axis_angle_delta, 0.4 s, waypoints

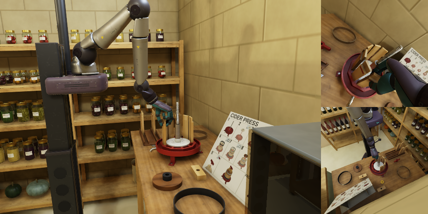R 436 -60 185, -1 1 -100, 100 -2 -1, 11, tips 15 33 125, 23 59 126, 6 60 125, -10 40 63, -22 39 57. Base. Camera 199 -1204 515, 19 96 -20, 98 -20 -3

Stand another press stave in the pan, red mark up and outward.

position: 0.0 0.0 -0.4; gripper: 1.6; thumb: 0.0 -0.3 0.0; index: 0.0 0.3 0.0; middle: 0.0 0.4 0.0; ring: 0.0 0.0 0.1; little: 0.1 0.0 0.0
